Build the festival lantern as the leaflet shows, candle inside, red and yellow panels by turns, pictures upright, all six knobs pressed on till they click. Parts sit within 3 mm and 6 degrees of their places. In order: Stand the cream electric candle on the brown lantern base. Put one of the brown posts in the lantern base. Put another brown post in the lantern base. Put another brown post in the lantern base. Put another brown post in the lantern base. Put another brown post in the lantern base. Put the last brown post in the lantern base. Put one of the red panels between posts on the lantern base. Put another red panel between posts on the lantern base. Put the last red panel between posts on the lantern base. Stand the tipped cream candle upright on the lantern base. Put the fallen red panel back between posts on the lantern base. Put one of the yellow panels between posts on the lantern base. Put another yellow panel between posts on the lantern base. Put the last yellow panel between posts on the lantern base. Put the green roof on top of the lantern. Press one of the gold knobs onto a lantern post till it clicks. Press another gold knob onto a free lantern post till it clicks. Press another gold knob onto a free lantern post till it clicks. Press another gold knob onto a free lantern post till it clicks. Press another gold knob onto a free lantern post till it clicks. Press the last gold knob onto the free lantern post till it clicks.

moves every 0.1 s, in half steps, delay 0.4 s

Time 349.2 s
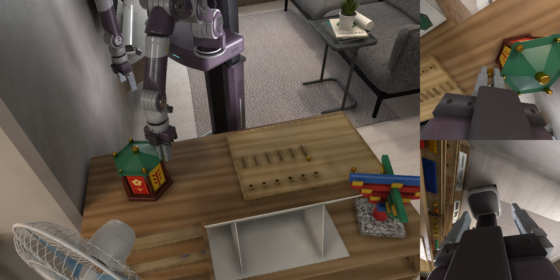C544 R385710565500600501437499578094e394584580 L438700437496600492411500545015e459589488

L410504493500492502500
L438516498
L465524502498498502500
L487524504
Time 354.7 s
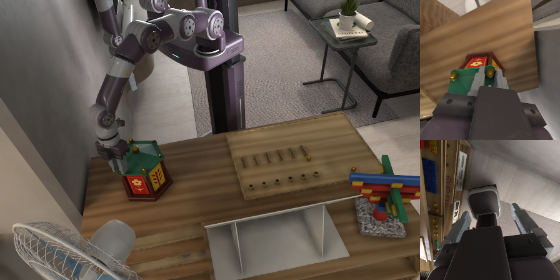C544 R385710565500600501437499578094e394583580 L400705433496600492407500538025e439608488

L612508522502498498500
L612516524502496498500
L612520524502494498500
L612522524502492498500
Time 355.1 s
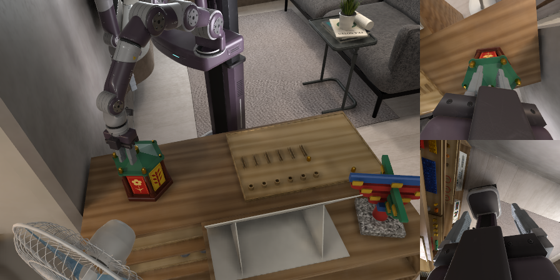C544 R385709565500600501437500578094e394583580 L413697435496600492407500537032e446597489

L610526524502492498500
L610528524502490498500
L610526524502488498500
L612526524502488498500
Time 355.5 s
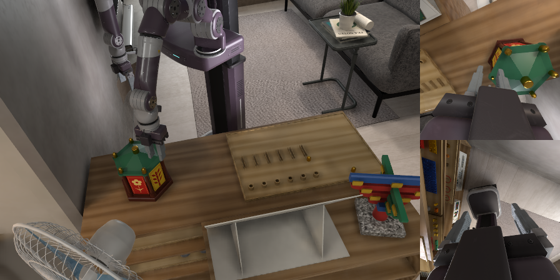C544 R385710565500600501437500578094e394584580 L437700439497600493406499535032e458590488

L612526524500488498500
L610526524500486498500
L609528526502484498500
L610528524502484498500
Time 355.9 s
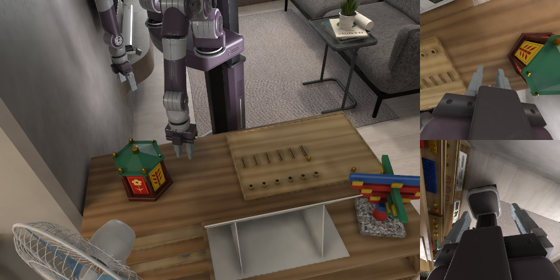C544 R385709565500600501437500578094e394584580 L460706443497600494404499528032e471588486

L610528524502484498500
L610528524500482498500
L610528524500482498500
L610528524502484498500
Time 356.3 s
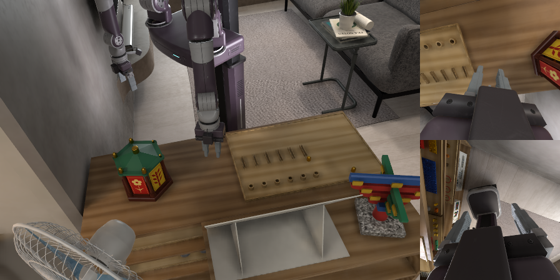C544 R385709565500600501437500578094e394584580 L487712448498600496401499517032e489591484

L610528522502484498500
L610528522500484498500
L610528524500486498500
L610528524502488498500
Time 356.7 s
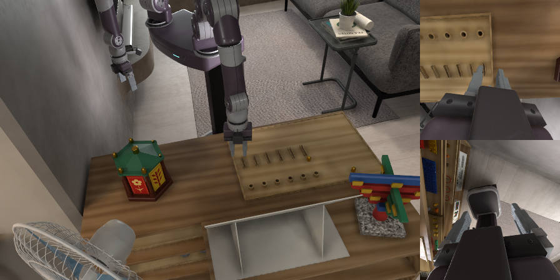C544 R385709565500600501437500578094e394584580 L510718452499600497400499504032e506596484

L610528524502488498500
L608530522500488498500
L608532522500490498500
L608532522500492498500
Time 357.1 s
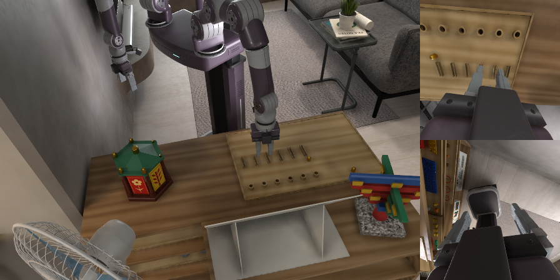C544 R385709565500600501437499578094e394584580 L531723455499600497400499494032e518602486

L600532522502494498500
L588530520502494498500
L559530514
L529528509
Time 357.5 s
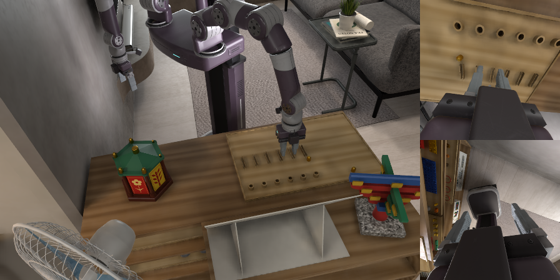C544 R385709565500600501437500578094e394584580 L557730460499600499401499486032e536615492

L511520506
L503512505498500498500
hold
hold
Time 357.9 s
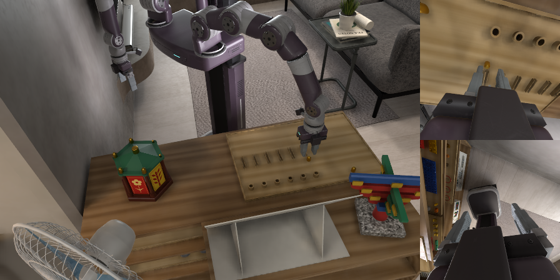C544 R385709565500600501437499578094e394584580 L573737462499600500402499482032e542625495

hold
L497510506
L495520505
L497524504
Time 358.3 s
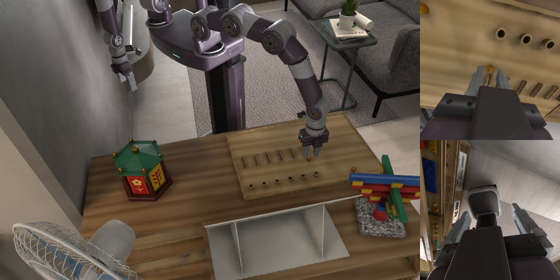C544 R385710565500600501437499578094e394584580 L574739462500600500402500482032e543626495

L497522504
hold
hold
L499500504
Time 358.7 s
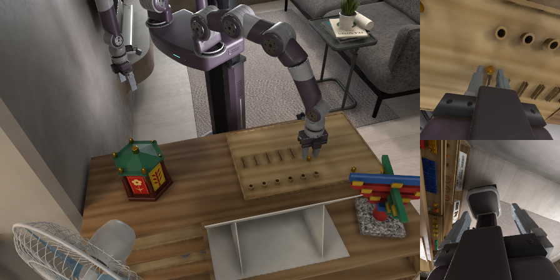C544 R385709565500600501437499578094e394584580 L574742463500600500402500482032e543628495

L499500504500500500468
hold
hold
hold
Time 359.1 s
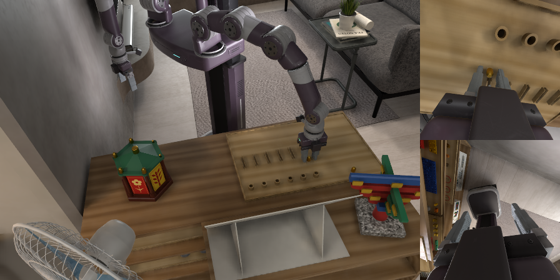C544 R385709565500600501437499578094e394584580 L573744463500600500402500482032e543631495

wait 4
L497500504
hold
hold
hold
L499478504
L493452503500502500500
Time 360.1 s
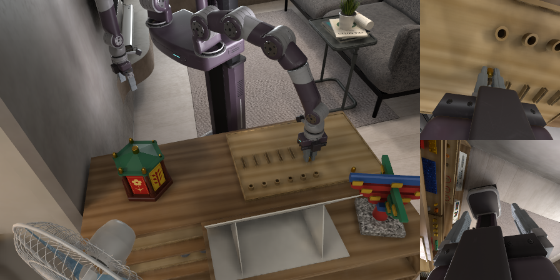C544 R385709565500600501437499578094e394584580 L573744463500600500402500482015e542631495

L472430499500510500500
L446422497500516500500
L422430495500522502500
L408442493502528502500
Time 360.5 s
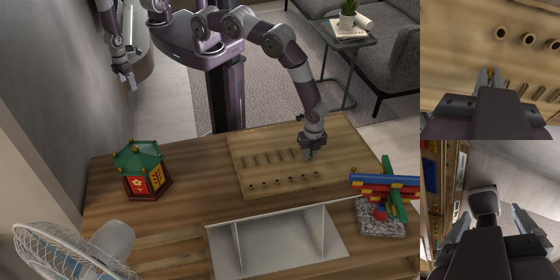C544 R385709565500600501437499578094e394584580 L573740463500600500401500483015e542626495

L400454492502532502500
L394462493502532502500
L392468492500532502500
L392470492500532502500
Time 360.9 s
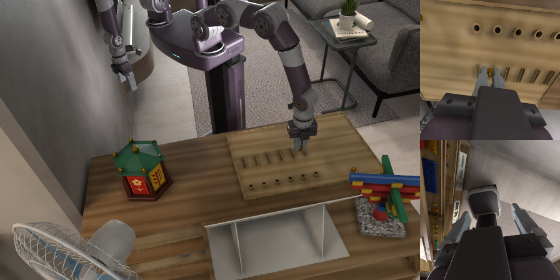C544 R385710565500600501437499578094e394584580 L557725461501600500400501499015e533608493

L392474492501532504500
L390476492499534504500
L390478492500534502500
L390478492500534502500
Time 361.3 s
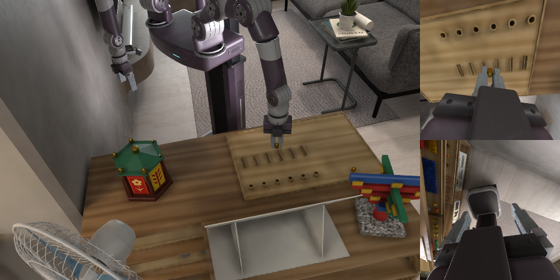C544 R385710565500600501437499578094e394584580 L535717459502600500403502522015e518597490

L390480492500532502500
L390480492500532502500
L390482492502534502500
L388482492502534502500
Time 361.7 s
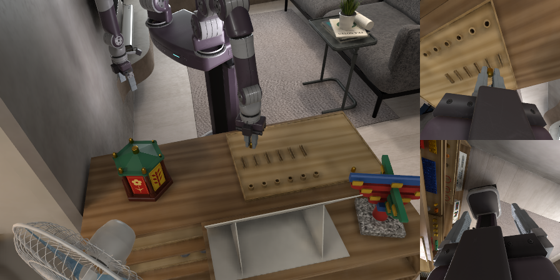C544 R385710565500600501437499578094e394584580 L511712456501600500411501546015e503590488

L388482492500534502500
L388480492500534502500
L390480492500532502500
L390482490500532502500
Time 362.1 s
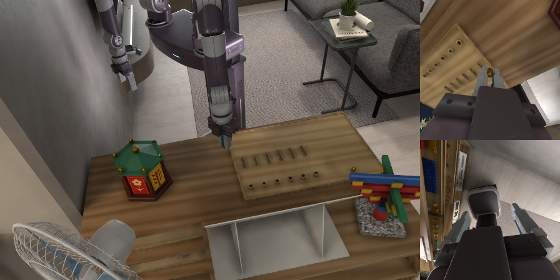C544 R385710565500600501437499578094e394584580 L487708454501600500425501566015e486587487

L390482490500534502500
L390482492500534502500
L392482492500532502500
L400484492500530502500
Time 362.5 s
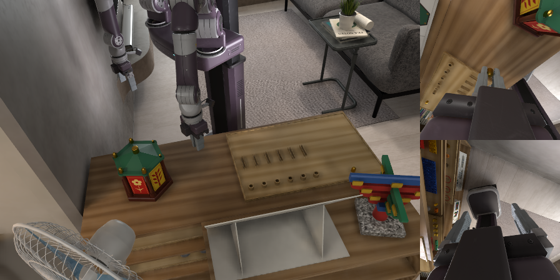C544 R385710565500600501437499578094e394584580 L466705452501600500441501580015e475586489

L424490496500522502500
L452498498500514502500
L476508500500508502500
L491514503
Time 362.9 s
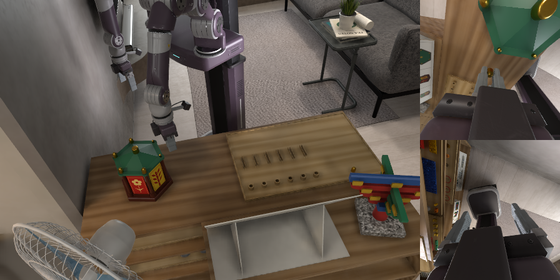C544 R385709565500600501437499578094e394584580 L443701449501600500462500592015e461586491

L499514504
L501508504
hold
hold
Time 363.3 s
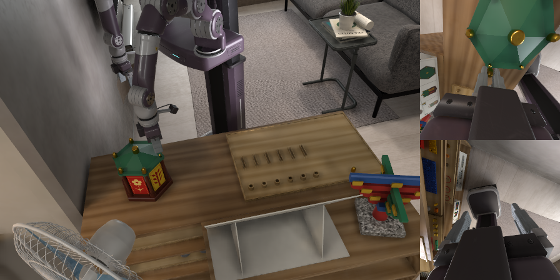C544 R385709565500600501437499578094e394584580 L433702448500600500471500596015e455590491

hold
hold
hold
L501500504
hold
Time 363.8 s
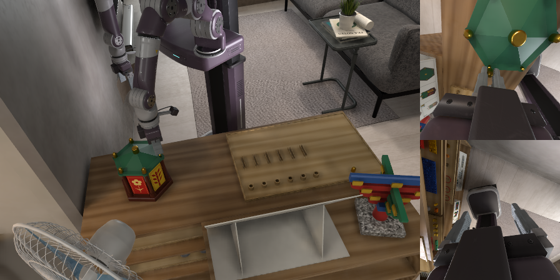C544 R385709565500600501437500578094e394584580 L433703449500600500471500596015e455590491

hold
L502500502
L504502503
L504510503
L501518504
L499522504
L499522504
L501518504
L501516504
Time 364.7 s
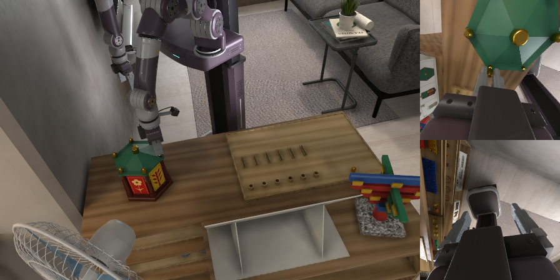C544 R385709565500600501437500578094e394584580 L434704448500600500471500596015e454592490

hold
hold
hold
L501502504
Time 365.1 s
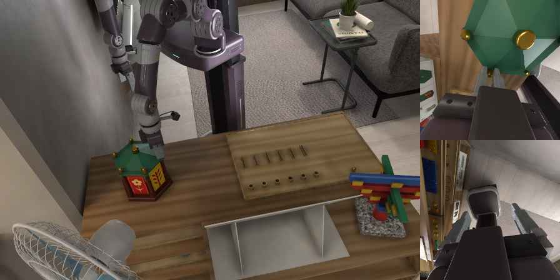C544 R385709565500600501437500578094e394584580 L434708448500600500471500596015e454594489

L503492507
L501490506
L501492506
hold
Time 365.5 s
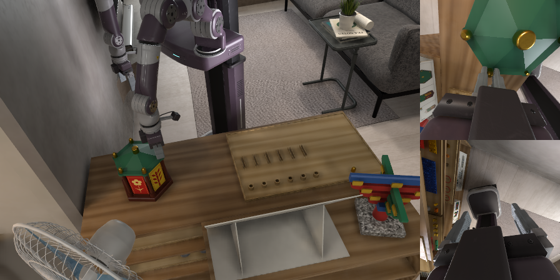C544 R385710565500600501437500578094e394584580 L434708448500600500471500596015e454594489

hold
hold
L501502504
L501506504
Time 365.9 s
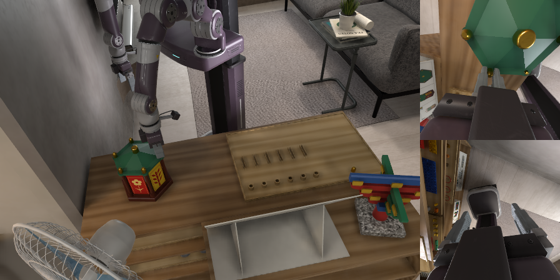C544 R385709565500600501437499578094e394584580 L434707448500600500471500596015e454593489

hold
L501502504500500500515
L501500504500500500510
hold
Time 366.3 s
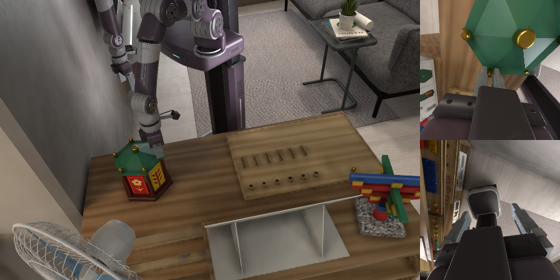C544 R385709565500600501437499578094e394584580 L434707448500600500471500596015e454593489

hold
hold
hold
L501482504
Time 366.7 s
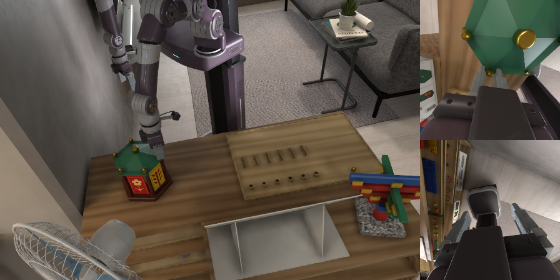C544 R385709565500600501437500578094e394584580 L434708448500600500471500596025e454594489

L506460503500498500500
L529446497500488502500
L556444491497476504507
L579458489497468504500
L589476486499464504500
L592490485497464504500
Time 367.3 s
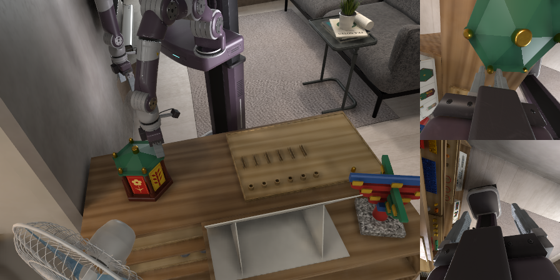C544 R385710565500600501437500578094e394584580 L435702448500600500469500595025e457588491

L589498486497464504500
L591500491498462502500
L593502491496462501500
L591504491496462501500
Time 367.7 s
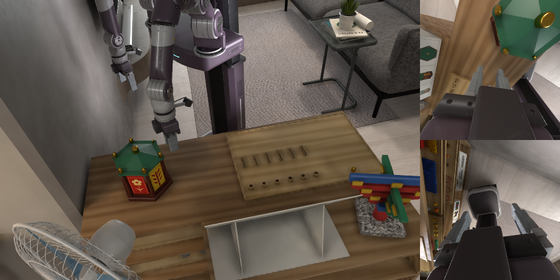C544 R385709565500600501437500578094e394584580 L452694444496600498447500585032e469582492

L591506491496462501500
L592510493496462501500
L594510495496462501500
L594510495494462501500
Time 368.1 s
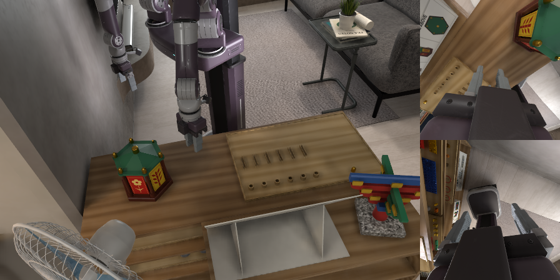C544 R385709565500600501437500578094e394584580 L472694441495600494426500567032e481582491

L596512495494462501500
L598514498494464501500
L597514500494464499500
L599514500494462499500
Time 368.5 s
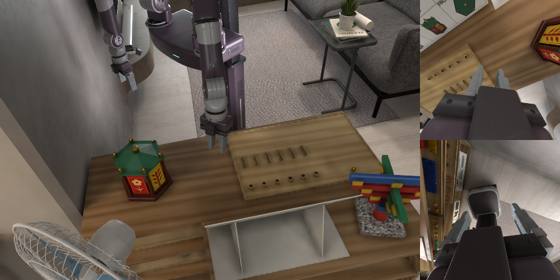C544 R385709565500600501437500578094e394584580 L492696438495599490410500544032e492583490

L601514500494462499500
L603516503494462499500
L605516505494462499500
L609516506492462499500
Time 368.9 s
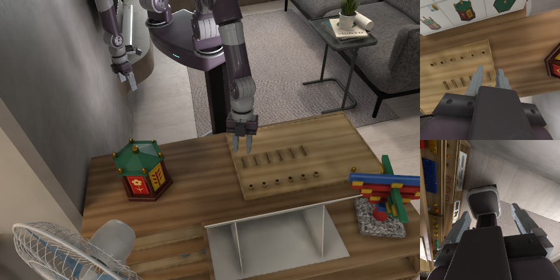C544 R385709565500600501437499578094e394584580 L512699437497599485401500517032e504586490

L610516508492462497500
L612516510494464497500
L611516512494464497500
L613516515493464495500
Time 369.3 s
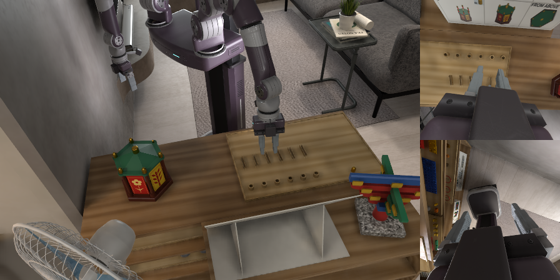C544 R385709565500600501437499578094e394584580 L535702437502598481401500489032e516592491

L613516516493464495500
L611516518493466495500
L610516520495466495500
L612516520495466495500
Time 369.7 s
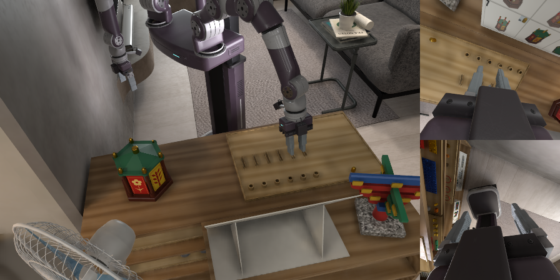C544 R385709565500600501437499578094e394584580 L556705437507597478406500466032e525597492

L610516522495468493500
L607516526495470493500
L601516527495472495500
L581516523497476495500
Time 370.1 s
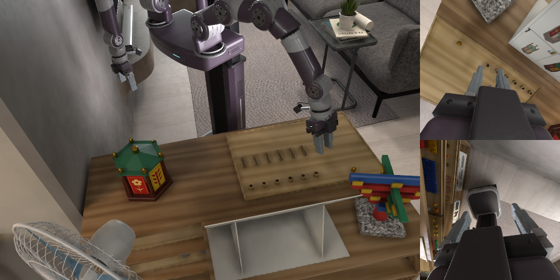C544 R385709565500600501437499578094e394584580 L580708440516596477418500443032e535606495

L554514519497484495500
L526508512499492496500
hold
hold
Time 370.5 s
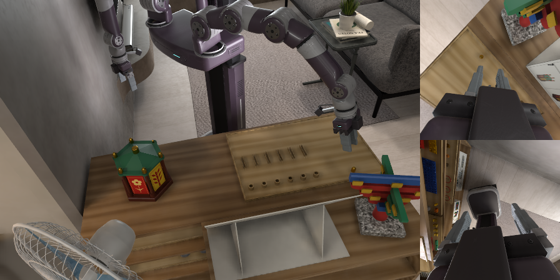C544 R385709565500600501437499578094e394584580 L606712445524595479435500424032e546623499

hold
hold
R501510504e504514488 L497508506e498532489
R501524504e504528488 L497522506e498546489
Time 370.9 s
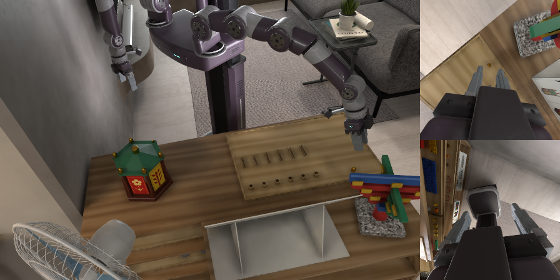C544 R385710565500600501437499578094e394584580 L611713446527594480439501421032e547627499

R500538502e501542484 L495540507e496564489
R499546504e499548482 L497544506e495572491
R499542504e501546484 L497540506e495568491
R499536504e504540488 L497534506e495562491
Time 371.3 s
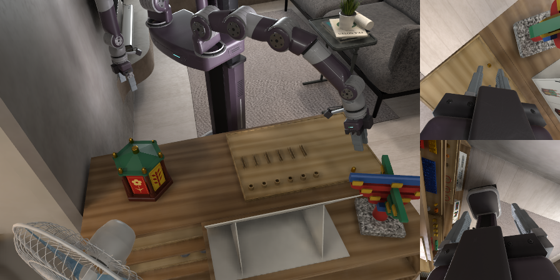C544 R385710565500600501437499578094e394585580 L611714446527594480439501421032e547627499

R499532504e504536488 L497530506e493560493
R499534504e504538488 L495532507e493562491
R502536502e506540491 L495534505e495562491
R502538502e504542488 L497536506e495564491
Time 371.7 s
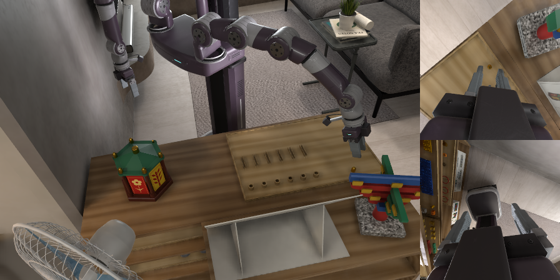C544 R385719565500600501437499578094e393593579 L611723446527594480439501421032e548635499

R499536504e504540488 L497534506e495562491
R499534504e504538490 L497530506e495560491
R499528504e507532493 L495526505e495554491
R500516502e509522495 L497514506e495544493
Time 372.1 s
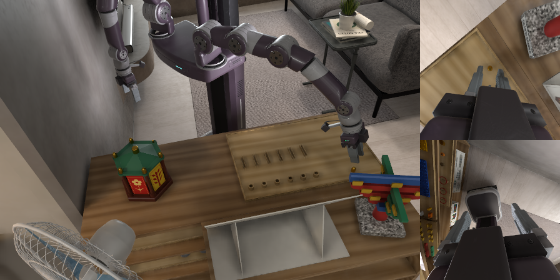C544 R385727565500600501437499578094e393602579 L611731446527594480439501421032e548645499

Le493534493
hold
L495500507
hold
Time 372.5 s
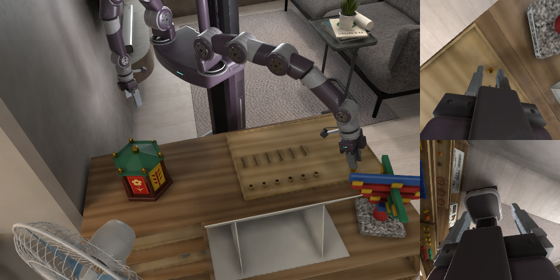C544 R385734565500600501437499578094e394608580 L611737446527594480439501421032e548651499

hold
L497512504
L497524504498500500500
L496530501
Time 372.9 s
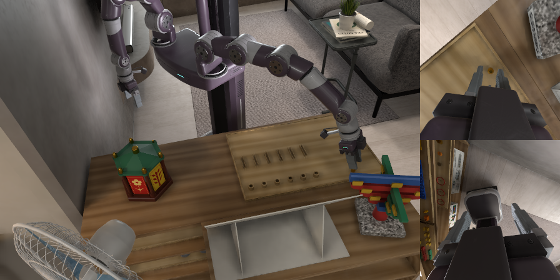C544 R385734565500600501437500578094e394608581 L611737446527594480439501421032e547651499

L496530501
L495520503
hold
hold
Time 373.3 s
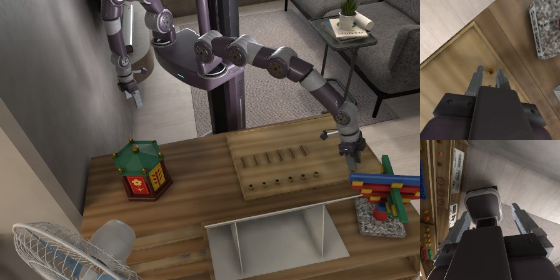C544 R385734565500600501437499578094e394608581 L611741446527594479439500421032e548655499

L497498508498500500468
hold
hold
hold
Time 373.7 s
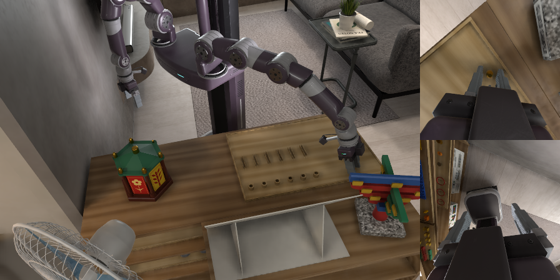C544 R385734565500600501437499578094e394608581 L611744445527594479439500421032e548657499

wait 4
L495500503
hold
hold
hold
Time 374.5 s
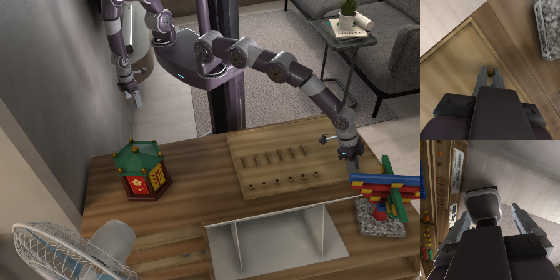C544 R385734565500600501437499578094e394608581 L611744445527594479439500421015e548657499

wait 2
Re506506489 Le491538494
hold
L495498507e490548496
L495490507
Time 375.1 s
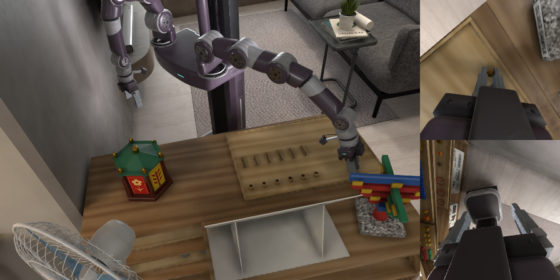C544 R385734565500600501437499578094e394608581 L611744445527594479439500421015e548658499

L495472507
L483452507
L462436508500504502500
L436438510500508502500
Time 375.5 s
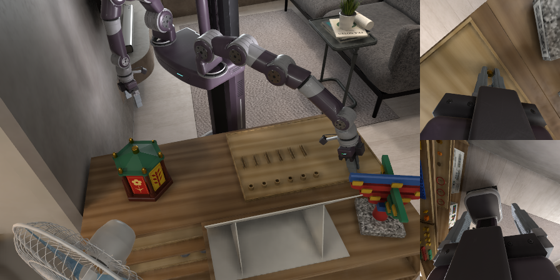C544 R385734565500600501437499578094e394608581 L611744445527594479439500421015e547660499

L411454514502510502500
L394468515502512502500
L390472516502512502500
L390476516502514502500
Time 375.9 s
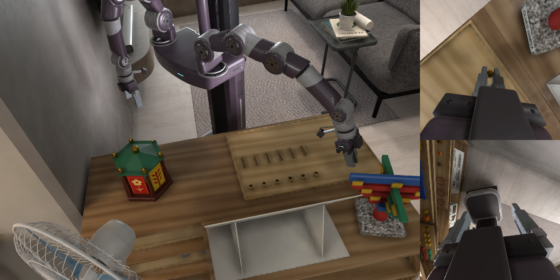C544 R385734565500600501437499578094e394608580 L606733445527594478437500422015e544648500

L390478514500516502500
L390478514499516504500
L390478516501518504500
L390480516502518502500
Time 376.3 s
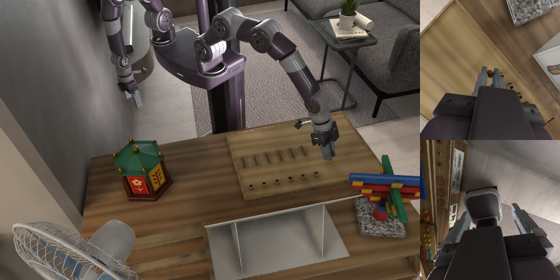C544 R385734565500600501437499578094e394608580 L581726448526594476430501428015e530624502

L390482516500520502500e441478502
L390482516500522502500e442482507
Re500504488 L390480516502524502500e444484507
L390480514502526502500e446482505
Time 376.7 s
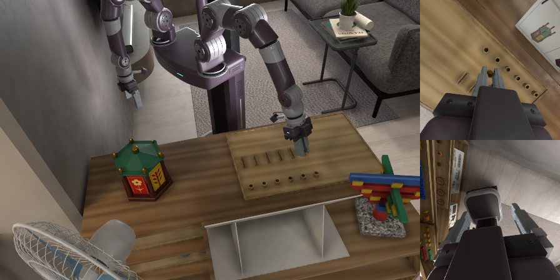C544 R385734565500600501437499578094e394608580 L561721451523594473423500436015e521615505

L390482514501526504500e451484504
Re504506488 L388482514499528504500e453482502
L388482516500530502500
L388482516500532502500
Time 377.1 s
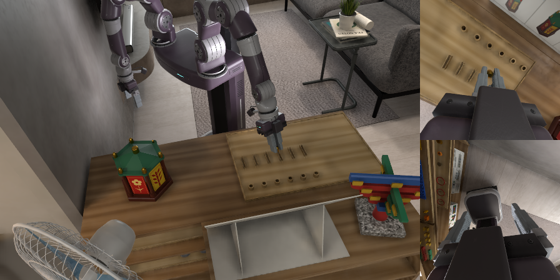C544 R385734565500600501437500578094e394608581 L537717453518594470414501450015e508608510

L386482514502534502500
L386484514502536502500
L384484515502538502500
L384482515500538502500
